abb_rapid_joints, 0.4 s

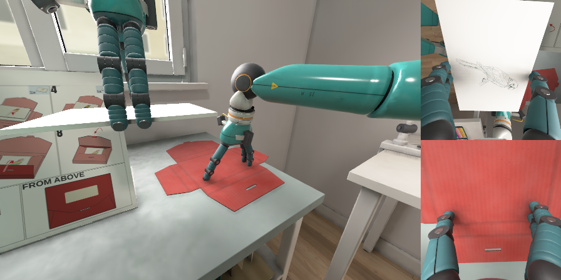R joints 82 36 -55 86 -121 84 -63, 572 -53 747, 18 11 -98, 56 -83 1, 126, tips 0 -76 146, 12 74 146, -12 75 146. L joints 111 61 -68 120 -79 93 107, 412 110 939, -1 0 -100, 92 39 -1, 126, tips 0 77 144, 12 -76 146, -12 -76 146. Torso joints 401. Base. Head 0 20. Camera 191 0 969, 94 0 -34, 0 -100 0
T_ROB_R: MoveAbsJ [81.6,36.2,-54.7,86.0,-121.0,84.2,-63.4], vmax, fine, tool0;
T_ROB_R: g_MoveTo 126.1;
T_ROB_R: Set_thumb [0.0,-75.8,145.8];
T_ROB_R: Set_index [11.5,73.7,146.5];
T_ROB_R: Set_middle [-11.5,75.1,146.4];
T_ROB_L: MoveAbsJ [110.8,61.4,-67.6,119.8,-78.7,93.3,106.9], vmax, fine, tool0;
T_ROB_L: g_MoveTo 126.1;
T_ROB_L: Set_thumb [0.0,77.4,144.5];
T_ROB_L: Set_index [11.5,-75.8,145.8];
T_ROB_L: Set_middle [-11.5,-75.8,145.6];
Set_torso [401.1];
Set_base [0.0,0.0,0.0];
Set_head [0.1,19.9];

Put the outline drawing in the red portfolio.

T_ROB_R: MoveAbsJ [76.5,42.8,-54.0,99.1,-121.1,85.8,-57.1], vmax, fine, tool0;
T_ROB_R: g_MoveTo 126.0;
T_ROB_R: Set_thumb [0.0,-75.4,146.1];
T_ROB_R: Set_index [11.5,73.6,146.5];
T_ROB_R: Set_middle [-11.5,70.8,147.5];
T_ROB_L: MoveAbsJ [110.9,61.4,-67.6,119.8,-78.7,93.4,106.9], vmax, fine, tool0;
T_ROB_L: g_MoveTo 121.2;
T_ROB_L: Set_thumb [0.0,66.7,148.6];
T_ROB_L: Set_index [11.5,-66.7,149.2];
T_ROB_L: Set_middle [-11.5,-67.9,148.4];
Set_base [0.0,-0.1,0.0];
